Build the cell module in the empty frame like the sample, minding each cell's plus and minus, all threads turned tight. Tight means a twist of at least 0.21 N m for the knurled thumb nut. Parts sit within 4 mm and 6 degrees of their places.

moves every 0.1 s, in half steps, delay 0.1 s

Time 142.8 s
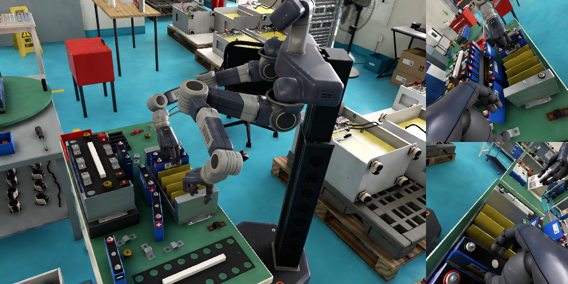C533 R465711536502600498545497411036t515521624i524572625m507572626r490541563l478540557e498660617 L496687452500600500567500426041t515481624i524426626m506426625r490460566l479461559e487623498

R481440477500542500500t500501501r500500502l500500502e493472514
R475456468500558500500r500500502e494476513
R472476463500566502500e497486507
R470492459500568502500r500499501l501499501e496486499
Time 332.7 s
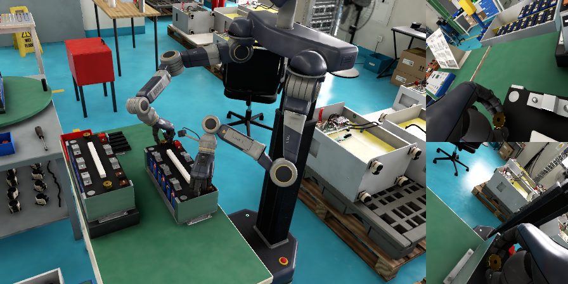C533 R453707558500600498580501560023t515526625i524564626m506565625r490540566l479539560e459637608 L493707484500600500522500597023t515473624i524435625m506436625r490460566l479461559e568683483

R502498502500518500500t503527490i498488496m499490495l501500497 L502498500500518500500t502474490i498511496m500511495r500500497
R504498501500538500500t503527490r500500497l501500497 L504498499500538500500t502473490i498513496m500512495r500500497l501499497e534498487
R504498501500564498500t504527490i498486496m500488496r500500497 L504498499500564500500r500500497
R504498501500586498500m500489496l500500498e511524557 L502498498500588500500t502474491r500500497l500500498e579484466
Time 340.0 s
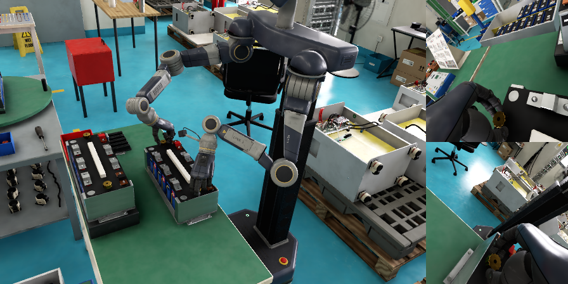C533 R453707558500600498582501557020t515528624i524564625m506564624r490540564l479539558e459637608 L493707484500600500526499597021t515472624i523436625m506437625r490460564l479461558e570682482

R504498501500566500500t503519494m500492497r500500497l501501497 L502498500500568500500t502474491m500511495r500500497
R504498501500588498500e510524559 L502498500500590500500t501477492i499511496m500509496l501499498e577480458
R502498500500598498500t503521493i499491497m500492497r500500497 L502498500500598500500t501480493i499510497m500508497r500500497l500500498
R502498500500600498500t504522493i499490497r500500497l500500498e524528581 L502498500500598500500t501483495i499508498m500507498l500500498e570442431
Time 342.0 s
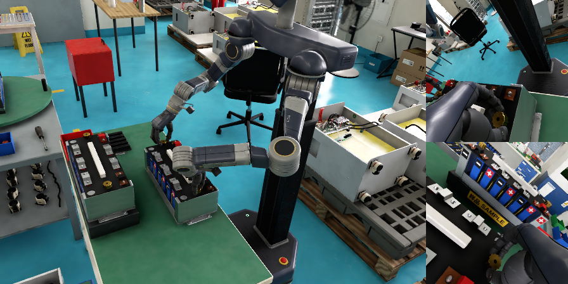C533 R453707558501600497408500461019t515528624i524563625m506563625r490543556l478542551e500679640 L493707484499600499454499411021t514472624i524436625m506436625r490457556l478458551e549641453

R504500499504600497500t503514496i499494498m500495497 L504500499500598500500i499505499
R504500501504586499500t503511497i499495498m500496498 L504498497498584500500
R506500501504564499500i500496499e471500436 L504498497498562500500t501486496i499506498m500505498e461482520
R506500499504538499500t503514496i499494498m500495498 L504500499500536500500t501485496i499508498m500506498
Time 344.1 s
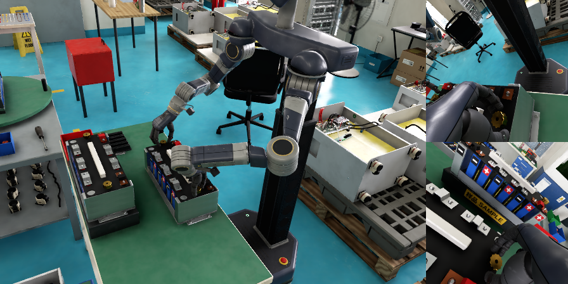C533 R454707558501600499425500434033t515523624i523571625m506571625r490541563l479539558e496669651 L493708484500600499485499401034t515477625i524430625m506429625r490460565l478460557e563645450

R500498502498410500500r500500502l500500501 L502498500500410500500
R498496502498414500500r500500502 L502500502500414502500e582516500
R498496500498414502500 L502500502500414502500l501500501
R498496498498414502500r500499501 L502498502500414500500e566504503
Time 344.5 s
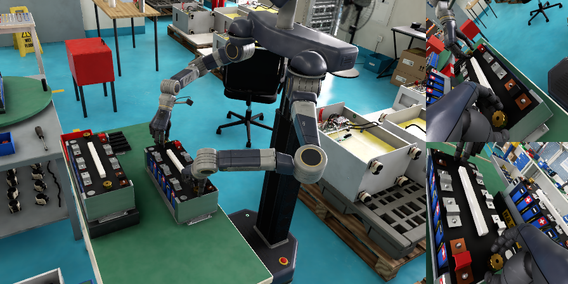C533 R453707558501600500484500401033t515523624i523571625m506571625r490541565l479539560e484654655 L493708484500600498551499414033t515477625i524430625m506429625r490460566l478460558e582649449

R500498498498414500500 L502498502502414500500e555516512
R502498500498414500500 L502500500502414500500l500501501e548538525
R502498500498412502500 L500500502500414500500
R502498500498412502500 L500498502500414500500e519564545
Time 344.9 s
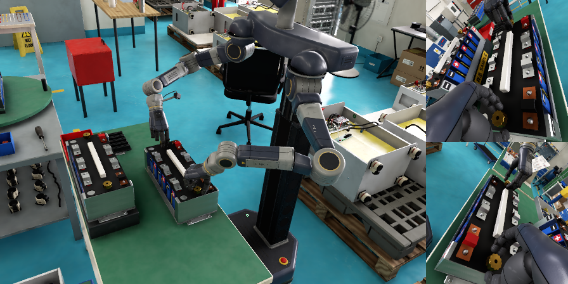C533 R453707558501600499548499412033t515523624i523571625m506571625r490540566l479539560e473650644 L493708484501600500593499464033t515477625i524430625m506429625r490460566l479461559e592655454

R502500502498410502500 L500498500500410500500
R502500502498406502500 L502498498498404500500
R502498500500404502500e457470409 L502500498498402500500
R502498500500402502500 L502500500500400500500
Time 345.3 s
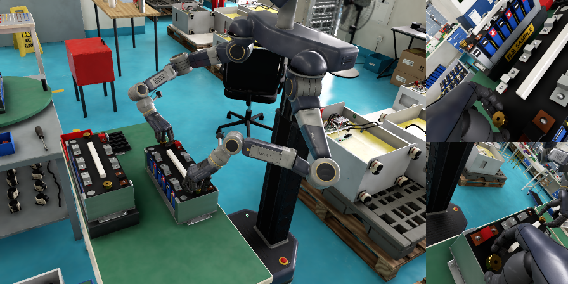C533 R453707558500600498594499465033t515523624i523571625m506571625r490540566l479539560e463645627 L493707484500600500595500532033t515477625i524430625m506429625r490460566l478461560e590674469

R500500502498400502500e475468413 L502500500500400498500e421554566
R500500502498400502500 L504502499499400496500
R502498500500414502500 L504504501497412496500e414518537
R502498500500434502500 L505504503498432498500
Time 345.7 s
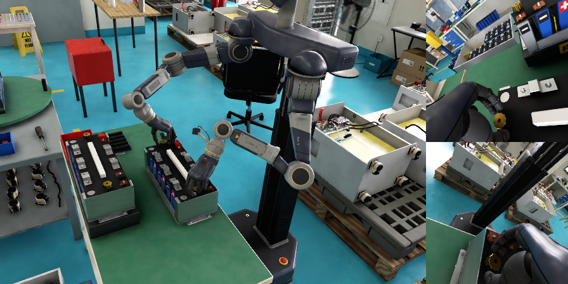C533 R453707558500600498595500531033t515523624i523571625m506571625r490540566l479539560e460640613 L493707483499600501554499584033t515477625i524430625m506429625r490460566l478461560e578682480

R502498502500458502500 L504500501500456498500
R504498501500482500500 L505500503500482498500
L502500502
R502500502 L502500502500500500500
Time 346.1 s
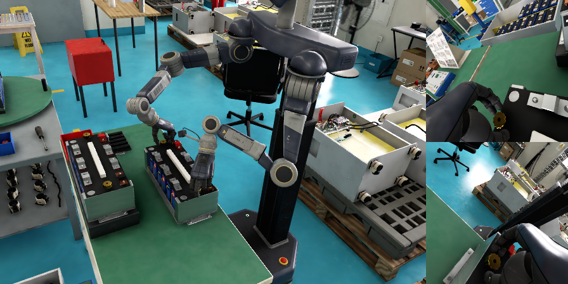C533 R453707557501600498579501561033t515523624i523571625m506571625r490540566l479539560e459638607 L493707484500600500522500598033t515477625i524430625m506429625r490460566l478461560e568683483

hold
hold
Rt500505500i500495500m500495500 Lt500494500i500505500m500505500
R502500502500502500500 L500500502500502500500
Ri500495500 Li500505500m500505500
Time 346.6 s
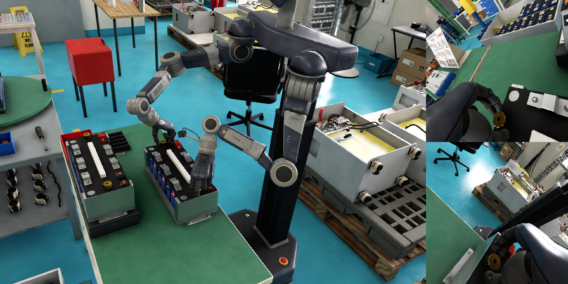C533 R453707558501600498579501561026t515526624i523567626m506567625r490540566l479539560e459638607 L493708484500600501522499598026t515474625i524433625m506433625r490460566l478461560e568683483

R502498502500502500500t500501500i500496500m500496500 L500498500500502500500t500498499i500501499m500501499
Rt500506498i500497499m500498499l500500499 L502498500t501488497i499505499m500505498r500500498l500499499
R502498502500504500500t501517495i499492497m500494497r500500497l500500497e498494498 L502498500500504500500t502478493i499510497m500509496r500500497l501500497
R502498500500520500500t503528490i498488495m500490495l501500497e499498506 L502498500500520500500t503471489i498513496m500512495
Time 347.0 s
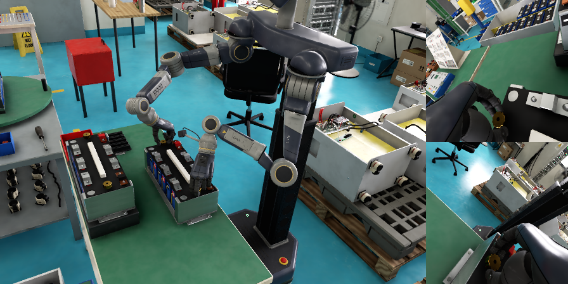C533 R453707558501600498581501559021t515527624i523564625m506564624r490540565l478539559e459637607 L493708484500600501524499597021t515471624i523436625m506436624r490460565l479461558e568683483

R502498502500540500500t503528490i498487496m500490496r500500497 L502498500500540500500r500500497l501499497e538496486
R504498501500566500500t504527490m499489496r500500497l501501498 L502498500500566500500t503471489i498513496m499512495r500500497l501499497e562490475
R504498501500588498500i498486496l501500498 L502498500500590502500t503472489
R504498501500598498500r500500497l500500498e517530574 L502498500500600502500t503473490i499512496r500500497l500500498e581466447
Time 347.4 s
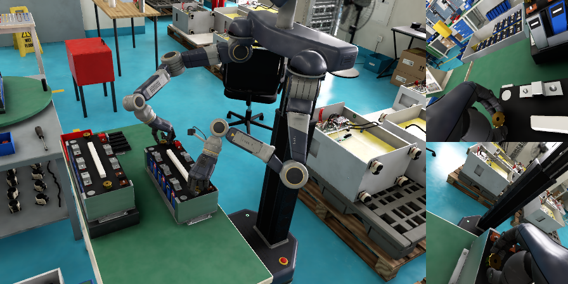C533 R453707558500600498599500515019t514529624i523564625m505563624r490540561l479540555e460641616 L493708484501600501566499575019t515471624i523436625m505437624r490460561l479460555e581681479

R504498501502600498500t504526491i499487496m500490496r500500497l500500498 L502498500498600500500t502475491i499511496m500510496l500500498
R504498499502600498500t504524492i499489497m501491497l500500498e534530587 L502498500500600500500t502478493i499510497m500509497r500499497l500500498
R502498502500600498500t504522493i499490497m501492497r500501497l500501498 L502500500502600502500t501480493i498509497m500508497l500499498
R502498502500594498500t504520494i498491497m500493497l500501498e547530582 L502500502502594502500t501481494i498508498m500507498r500499498
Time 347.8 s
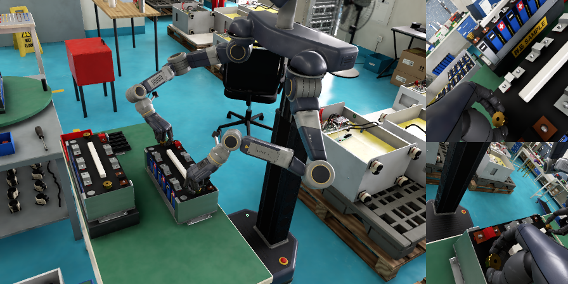C533 R453707558500600499582499443019t514529624i524564625m506563624r491540558l479540553e467648635 L493708484501600500600499509020t515471624i524436625m505437624r490459558l479460552e593667462

R504500501500590498500t504516495i498492497m499494497 L502500502500590502500t501483495i498507498m501506498l500499499
R504500501500588498500t504515496i498493498m499495498r499501499l500501499e552520567 L502500500500588500500t501483495i499508498m501507498r499499498l500499499
R504498501500586498500i499493498m500495498l500501499 L502500500502586500500
R504498501500586500500t503518494i499491497m500493497r499502499 L502500500502584502500
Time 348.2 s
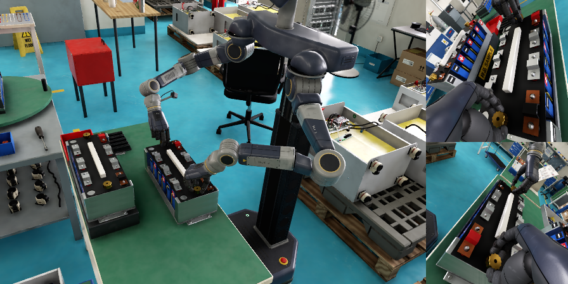C533 R453707558501600499528499404020t515529624i523565625m505564624r490541557l478541551e478652650 L493708484501600499583498445020t515471624i524436625m506436625r490458556l478458551e588651451

R504500501500584500500t503520494i499489497m500492497 L502498500500584502500r500498499
R504500501500582498500t503521493i498488496m500490496 L502500502500584500500t501484495
R506500499500582498500t504523492i498487496m500489496 L502500502500584500500
R506500499500582500500 L502500502500584500500t501485496
